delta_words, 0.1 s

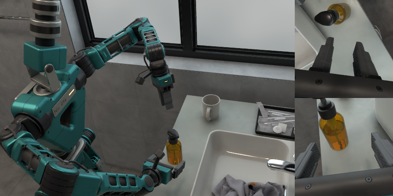R -28 963 852, 43 40 81, 88 1 -48, 94. L -20 825 1018, 11 96 -25, -36 28 89, 37. Camera 1063, -7 61 79, 99 11 0

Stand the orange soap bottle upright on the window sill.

R right 0 tipaway 0 L left 9 down 12 near 3 tipnear 10 ccw 21 tipleft 3 open 40
